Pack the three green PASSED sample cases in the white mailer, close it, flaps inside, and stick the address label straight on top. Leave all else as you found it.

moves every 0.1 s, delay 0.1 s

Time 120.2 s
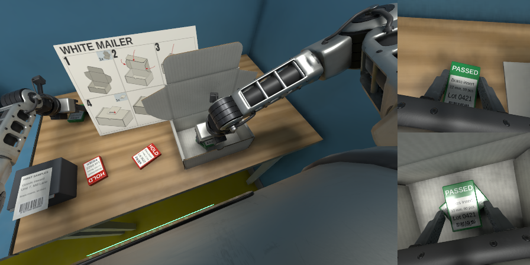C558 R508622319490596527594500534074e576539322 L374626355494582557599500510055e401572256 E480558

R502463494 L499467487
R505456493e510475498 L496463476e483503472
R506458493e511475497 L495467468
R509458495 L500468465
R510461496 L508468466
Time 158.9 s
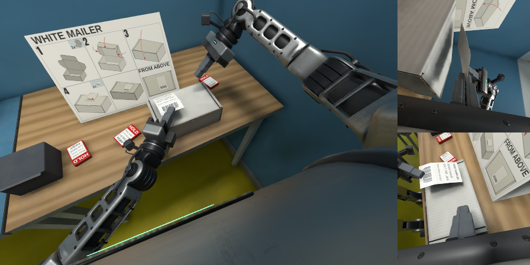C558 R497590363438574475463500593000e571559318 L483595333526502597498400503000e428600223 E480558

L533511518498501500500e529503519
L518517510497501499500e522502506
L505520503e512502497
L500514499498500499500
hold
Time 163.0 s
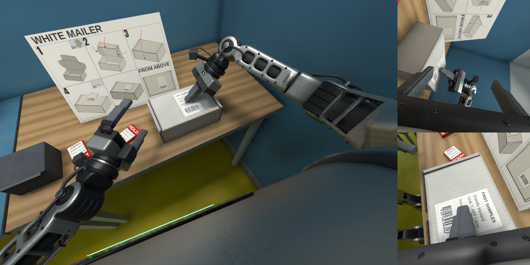C558 R488606348437574476464500593000e575568311 L458585314527505596497400507110e399585203 E480558

R508492484
R512498477
R509508482
R504513492 L500500500
R501510498
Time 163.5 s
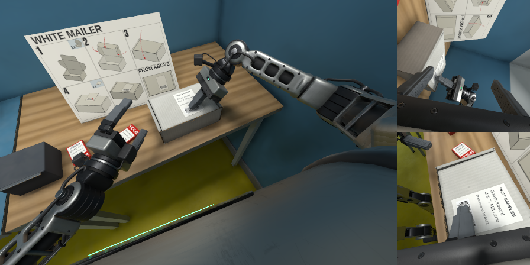C558 R492606340437574476464500593000e582569307 L458585314527505596497400506110e399585203 E480558

R500506499
hold
R500504499
R501491500
R504477501500500499526
R515469508
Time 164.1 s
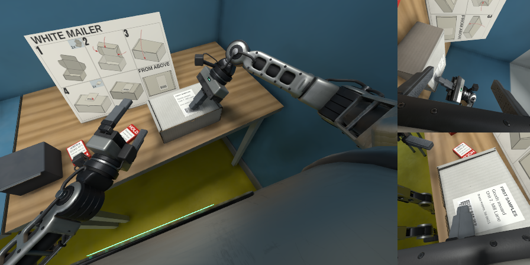C558 R493601340438574476464500593003e583567307 L458585314527505596497400507110e399585203 E480558

R528473514500500500540
R535477518500499500528
R538479519499499500539
R538479519
R538480519500500500528
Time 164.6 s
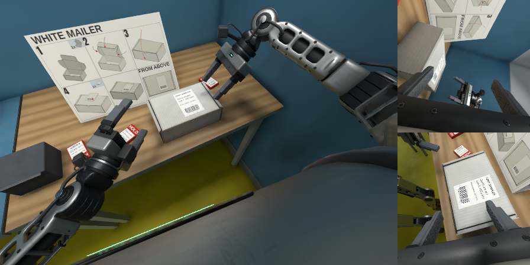C558 R514587350438574475463500593097e591559307 L458585314527505596497400506110e399585203 E480558

R538481519
R535482517
R522489511
hold
R500500500
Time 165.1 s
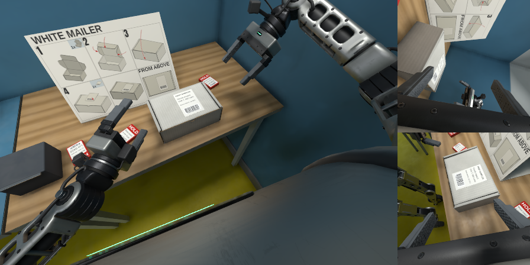C558 R526581356438574475464500593109e595554307 L458585314527505596497400507110e399585203 E480558

hold
hold
hold
hold
hold
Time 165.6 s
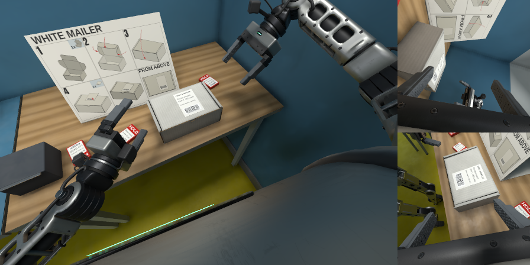C558 R526581356438574476464500593109e595554307 L458585314527505596497400507110e399585203 E480558

hold
hold
hold
hold
hold
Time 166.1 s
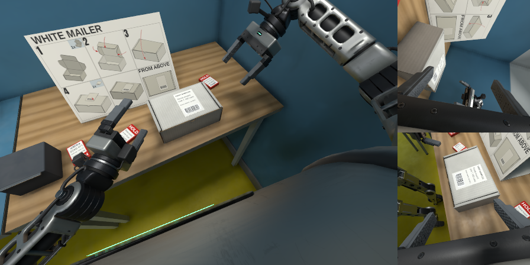C558 R526581356438574476464500593109e595554307 L458585314527505596497400507110e399585203 E480558

done
